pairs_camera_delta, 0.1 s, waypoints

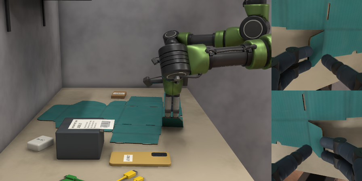R 143 -9 1325, -5 98 -19, 9 19 98, 11, tips 0 -16 145, 12 13 146, -12 13 146. L 111 62 1018, 4 79 61, 10 -61 79, 13, tips 0 16 145, 12 -14 146, -12 -15 146. Base. Camera 363, 0 -97 -23

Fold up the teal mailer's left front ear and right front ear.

R: position x=-4 y=-7 z=-49 rotation rx=-0.6 ry=+0.0 rz=-0.1 grip=-5 thumb thumb_x=+0 thumb_y=+0 thumb_z=+0 index index_x=+0 index_y=-5 index_z=-1 middle middle_x=+0 middle_y=-4 middle_z=-1 | L: position x=+6 y=-28 z=+43 rotation rx=+1.2 ry=+0.1 rz=-0.5 grip=-6 thumb thumb_x=+0 thumb_y=+0 thumb_z=+0 index index_x=+0 index_y=+7 index_z=-1 middle middle_x=+0 middle_y=+7 middle_z=-2 | base forward=+1 left=+0 turn_left=+0.0
